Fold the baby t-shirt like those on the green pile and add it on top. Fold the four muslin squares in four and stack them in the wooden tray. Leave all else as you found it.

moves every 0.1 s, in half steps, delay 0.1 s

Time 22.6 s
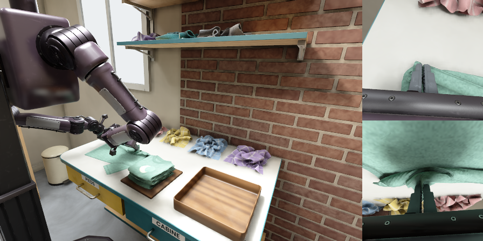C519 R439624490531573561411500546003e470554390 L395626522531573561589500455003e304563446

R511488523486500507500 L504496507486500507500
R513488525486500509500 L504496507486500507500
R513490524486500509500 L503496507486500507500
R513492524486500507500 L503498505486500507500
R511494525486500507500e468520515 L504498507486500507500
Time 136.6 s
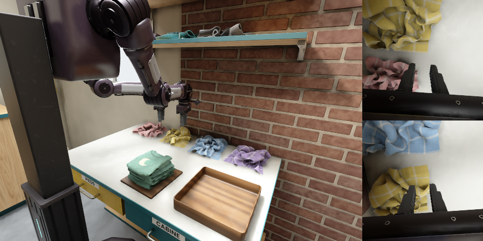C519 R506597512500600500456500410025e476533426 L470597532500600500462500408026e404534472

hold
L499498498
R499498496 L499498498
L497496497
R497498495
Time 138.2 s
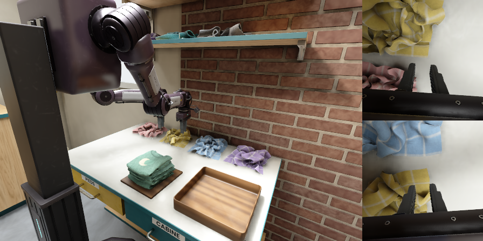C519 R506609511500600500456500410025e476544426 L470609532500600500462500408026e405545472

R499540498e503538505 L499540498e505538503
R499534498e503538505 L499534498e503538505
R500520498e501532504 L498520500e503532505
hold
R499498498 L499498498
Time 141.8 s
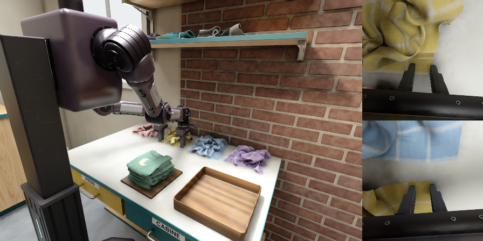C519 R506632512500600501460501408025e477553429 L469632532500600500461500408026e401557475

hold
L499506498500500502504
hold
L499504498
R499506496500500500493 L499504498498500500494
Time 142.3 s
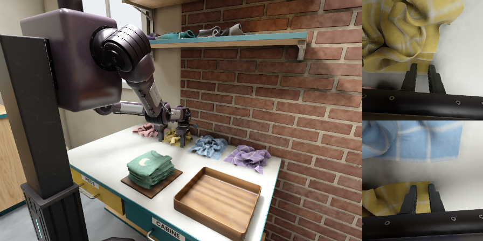C519 R506632512500600501460501408020e477553429 L469632532500600500461500408019e402557475

hold
L497506497
hold
hold
R501504496
R501504496500500500493 L497506495500500500493
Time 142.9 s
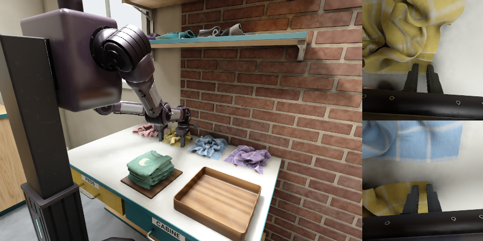C519 R506632512500600501460501408013e477553429 L470632533500600500461500408014e402557475

R499504496500500500493 L497506495500500500493
R499506496500500500493 L497508497500500502495
hold
L497506497
R500504498498500500495
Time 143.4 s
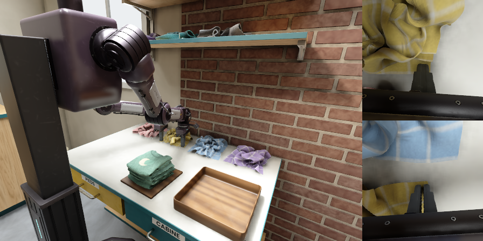C519 R506632512500600501460501408003e477553429 L470632532500600500460500408000e402557476

hold
R499506496
hold
L495506495500500500500
R499506496500500500500
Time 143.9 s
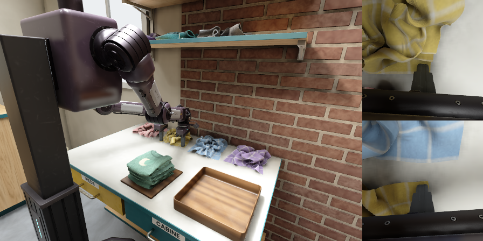C519 R506632512500600500460500408000e477553429 L470632533500600500460500408000e402557475

L497506497
hold
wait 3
R499500494 L497502497
R499494494 L497496497
R499488496 L495490495
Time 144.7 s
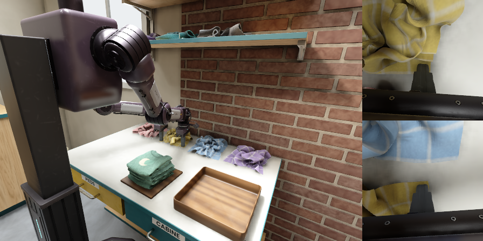C519 R506632512500600500460500408000e477553428 L469632533500600500460500408000e402557475

R499482498500500500511 L497484495500500500511
R499484498 L498484500
R501490502500500500528 L499490504500500500528
R506496510 L504494509
R509496516500500500539 L507496514500500500527
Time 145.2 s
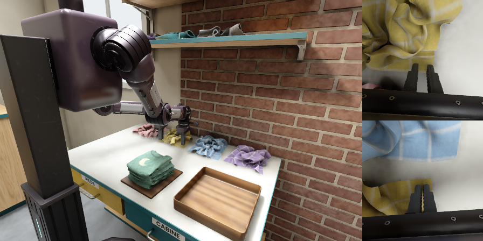C519 R506629513500600500460500408010e477553428 L469630533500600500460500408022e401557475

R507496514 L504496511
R504498507 L501498506
R502502500 L500504500
R499508498 L499510498
R499512496 L499512498
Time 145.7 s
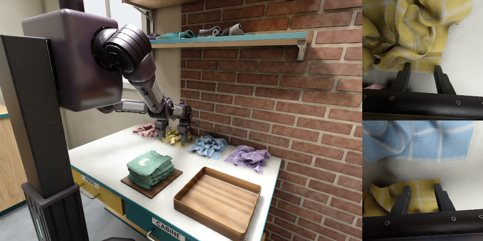C519 R508630516500600500460500408042e479549434 L471631536500600500460500408042e403555478

R501510496 L498512500
R499506498
L499500498
hold
hold
hold
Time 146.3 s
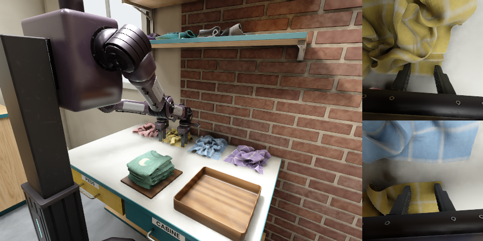C519 R508632516500600500460500408042e480547435 L471632536500600500460500408042e404554478

R499500496 L497502497
R499502496 L497506497
R499504496
L497508497
hold
R499504496500500500495 L497508497500500502496
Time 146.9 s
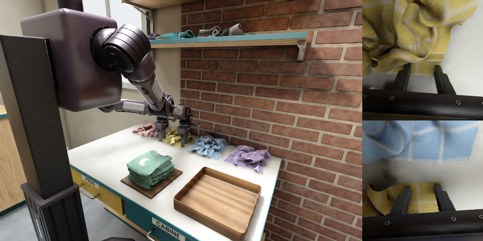C519 R508632516500600500460500408042e480547435 L471632536500600500460500408042e404554478

hold
L497506497
hold
hold
hold
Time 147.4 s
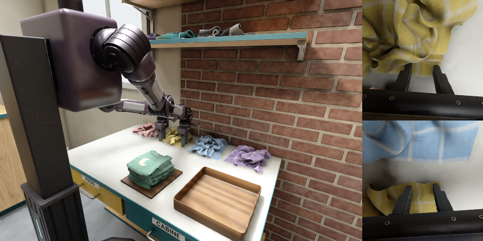C519 R508632516500600500460500408037e480547435 L471632536500600500460500408038e404554479

R499504496500500500496 L497508497498500500495
hold
R499504496500500500496 L497506495500500500496
hold
R497504495500500500495 L497508495500500502496
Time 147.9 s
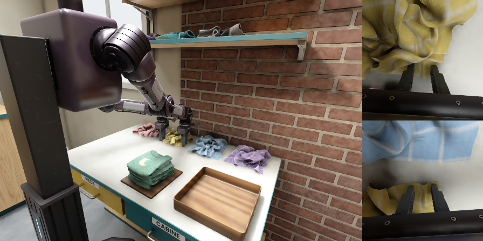C519 R508632516500600500460500408029e480547435 L471632536500600500460500408029e404554478

hold
R499504496500500500496 L497506497498500500496
hold
R499504496500500500496 L495506497500500500495
hold
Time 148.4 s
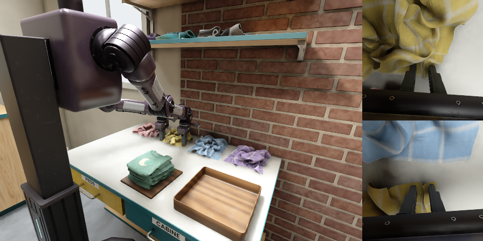C519 R508632516500600500460500408017e480547435 L471632536500600500460500408017e404554478

R497504493500500500495 L495506497500500502496
L497508497
R499504494498500500494 L497508495500500500494
R499504496498500500494 L495506495500500500494
R499504498500500500495 L495506497498500501495
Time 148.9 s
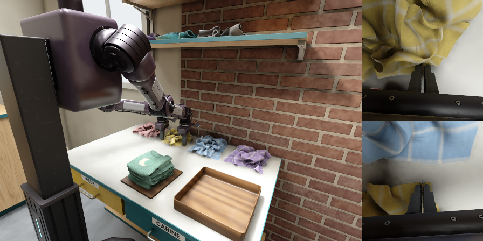C519 R508632516500600500460500408003e480547435 L471632536500600500460500408004e404554478

R499504496
L497506497500500500500
hold
hold
L497508497
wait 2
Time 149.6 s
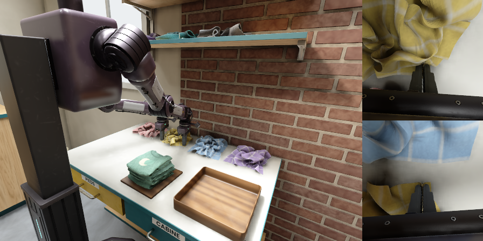C519 R508632516500600500460500408002e480547435 L471632536500600500460500408002e404554478

R498490489502504499500 L494492499502504499500
R498472483505510497500 L490476500505508497500
R496450474507514496500 L488452499509514496500
R495438468510516494500 L483436494512516494500
R494436466512518494500 L479434493512516494500
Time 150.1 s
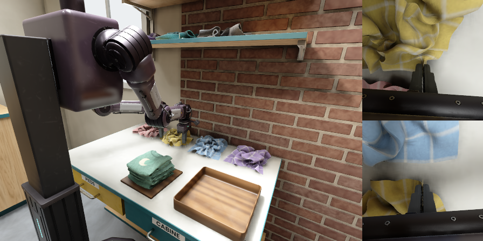C519 R508623512504600506452507413002e476558423 L469624536503600506452507413002e397560474

R495438468512516494500 L479438495512516494500
R497440470512512493500 L478440497512514494500
R497440469512508493500 L477442495512508493500
R496440466512504493500 L471442491512502491500
R496442464512500491500 L468442486512500491500
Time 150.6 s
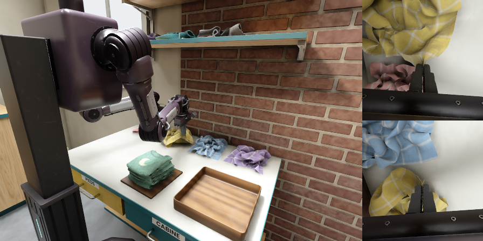C519 R507608504510598516444519419002e474564410 L463608535510598516445519419002e388564469

R496442464512500491500 L465442484512500491500
R496442464512500491500 L463442483514500491500
R494444464512500491500 L463442483514500491500
R494444466514500491500 L465442482512500491500
R494442466514500491500 L467442482514500491500
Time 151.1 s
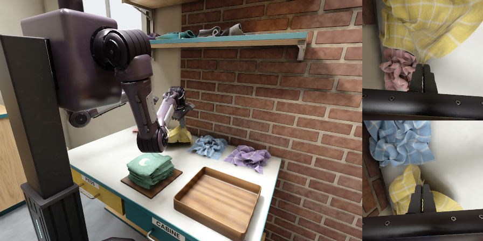C519 R505590493520593530447536423002e476568393 L452590530520593530447536423002e374568460

R494440466515500489500 L467442482517500490500
R492442465517500488500 L468442480517500488500
R490442465517500488500 L468442480517500488500
R489440467517500488500e538486451 L468440480517500490500
R489442467517500490500e544482453 L470442481517500490500
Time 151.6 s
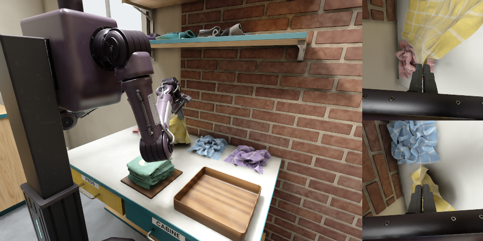C519 R503575485529586542452552429002e481567381 L444576525529586543452552429002e363569456

R492454472514500491500e538484461 L477454484514500491500
R492466480510500492500e529488474 L482466488510500492500
R496480491505500495500e515492487 L489480493
Re502498499
hold
